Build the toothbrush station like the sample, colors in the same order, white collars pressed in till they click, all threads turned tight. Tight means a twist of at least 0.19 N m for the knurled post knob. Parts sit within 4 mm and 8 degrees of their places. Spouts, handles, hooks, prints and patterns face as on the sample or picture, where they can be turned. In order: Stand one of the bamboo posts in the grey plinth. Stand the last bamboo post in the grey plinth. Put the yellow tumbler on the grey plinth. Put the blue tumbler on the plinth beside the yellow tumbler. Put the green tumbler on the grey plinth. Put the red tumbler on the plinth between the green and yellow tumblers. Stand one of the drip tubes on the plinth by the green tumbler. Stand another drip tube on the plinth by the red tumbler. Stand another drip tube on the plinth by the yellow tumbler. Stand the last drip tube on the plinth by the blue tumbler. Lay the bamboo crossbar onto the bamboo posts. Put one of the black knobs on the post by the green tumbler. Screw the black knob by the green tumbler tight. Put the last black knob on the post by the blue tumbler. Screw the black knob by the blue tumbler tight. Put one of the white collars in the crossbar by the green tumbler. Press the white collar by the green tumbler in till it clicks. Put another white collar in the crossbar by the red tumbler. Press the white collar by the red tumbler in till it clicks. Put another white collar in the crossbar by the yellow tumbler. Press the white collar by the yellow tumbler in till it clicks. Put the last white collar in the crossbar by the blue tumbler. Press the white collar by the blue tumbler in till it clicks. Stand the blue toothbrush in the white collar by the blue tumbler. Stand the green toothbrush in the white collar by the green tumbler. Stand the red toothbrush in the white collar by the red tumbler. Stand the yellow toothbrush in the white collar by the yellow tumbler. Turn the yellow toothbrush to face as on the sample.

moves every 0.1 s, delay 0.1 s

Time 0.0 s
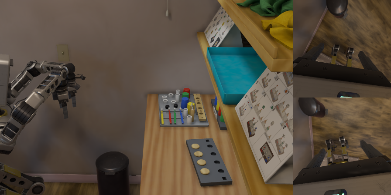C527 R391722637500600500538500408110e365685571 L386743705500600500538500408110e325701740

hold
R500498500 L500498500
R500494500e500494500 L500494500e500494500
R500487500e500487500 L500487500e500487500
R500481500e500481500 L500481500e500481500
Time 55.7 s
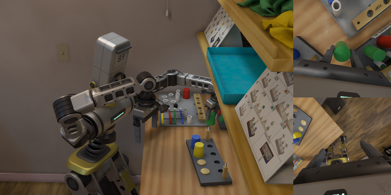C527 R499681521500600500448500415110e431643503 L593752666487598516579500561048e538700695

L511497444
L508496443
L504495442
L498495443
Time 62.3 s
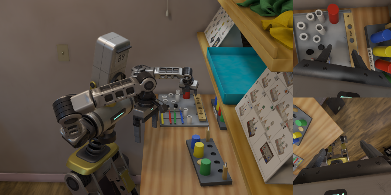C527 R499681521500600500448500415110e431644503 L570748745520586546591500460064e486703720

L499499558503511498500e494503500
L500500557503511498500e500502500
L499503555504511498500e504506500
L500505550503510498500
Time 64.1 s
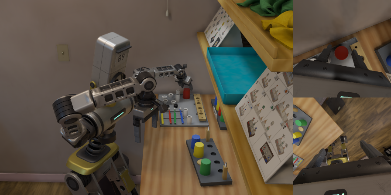C527 R499681521500600500448500415110e431644503 L570760782535582545579500439064e490708719

L500518500e502507499
L501509500500500500483
L500503500
L500501500
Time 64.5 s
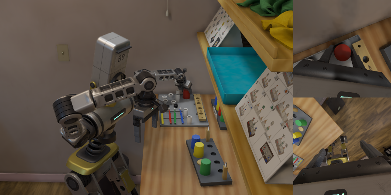C527 R499681521500600500448500415110e431644503 L570765782535582545579500439048e491710719

L500501500500500500497
hold
hold
L500501500500500500496
L500501500500500500509
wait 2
L500497498
L500492495500501500500
L501485488500504500500
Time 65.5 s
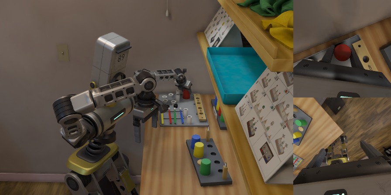C527 R499681521500600500448500415110e431644503 L571764781535582546579500439048e490709719

L501482478500507500500
L502481464500510500500e478496501
L503482454500512500500e473497499
L504484447500514500500e474499498
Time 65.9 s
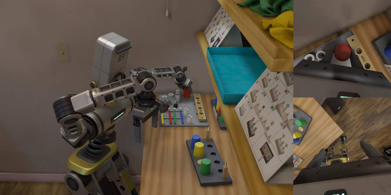C527 R499681521500600500448500415110e431644503 L571757770540582542572500430048e480707720

L504487442499516500500e478498498
L504489441499517500500e482497498
L503491440499517500500e486497498
L503492440499517500500e490498498
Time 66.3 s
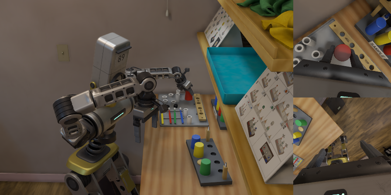C527 R499681521500600500448500415110e431644503 L571751746549582531554500416048e472706719

L504493440500516500500e492500498
L504494439500516500500e497501499
L503494439499517500500e499498500
L503494439499517500500e502498501
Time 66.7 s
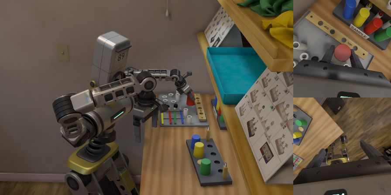C527 R499681521500600500448500415110e431644503 L571748720554582519533500405048e470706719

L503494439500517500500e509499501
L503494440500517500500e512499502
L503494440499516500500e515499503
L503494440499516501500e520499504
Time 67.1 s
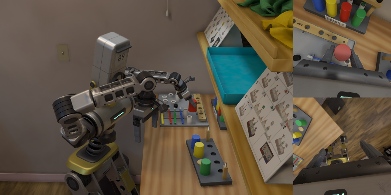C527 R499681521500600500448500415110e431644503 L571745694557582505508501400048e474705719

L502494440500517500500e526499502
L502495440500517500500e530498502
L502494440500516500500e537497500
L502494440500516500500e540497499
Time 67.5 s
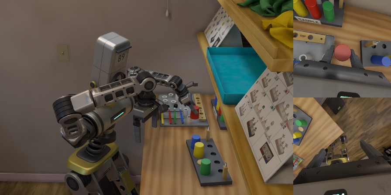C527 R499681521500600500448500415110e431644503 L571743668557582491484500401048e487704720

L502494440499516500500e544496496
L501495440499517500500e547495492
L501495440500517500500e550497487
L501494440500516500500
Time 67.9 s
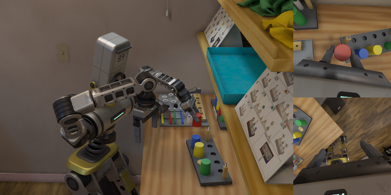C527 R499681521500600500448500415110e431644503 L571741643553582478461500408048e507703716

L501495440499516500500
L500497440499517500500
L500497440500517500500
L500498443500516500500
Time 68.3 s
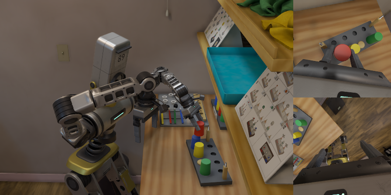C527 R499681521500600500448500415110e431644503 L570739614545582464438500422048e529700704

L500502447500514500500
L500508455499512500500
L500515463499510500500
L500523473499508500500
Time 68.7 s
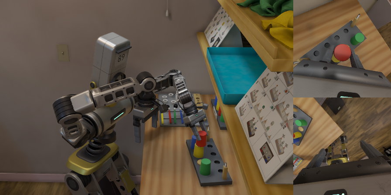C527 R499681521500600500448500415110e431644503 L569741596538582457425500433048e542699690

L500529481500506500500e512505486
L500529489
L500525494500501499500
L500517498
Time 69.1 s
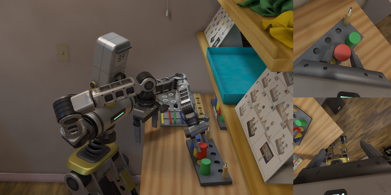C527 R499681521500600500448500415110e431644503 L568752588535582455421500439048e545702685

L500508500
hold
hold
hold
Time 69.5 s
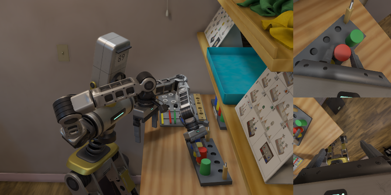C527 R499681521500600500448500415110e431644503 L568756588535582455421500439048e546703685

L501503499499501499500
L502507499
L502510499499500499500
L500509499
L500507500
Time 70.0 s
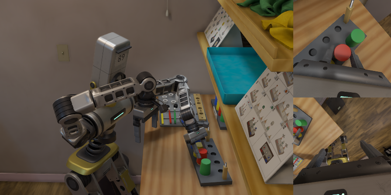C527 R499681521500600500448500415110e431644503 L569759588536581453420500440048e545704685

L500505500
hold
hold
L500501501500500500516
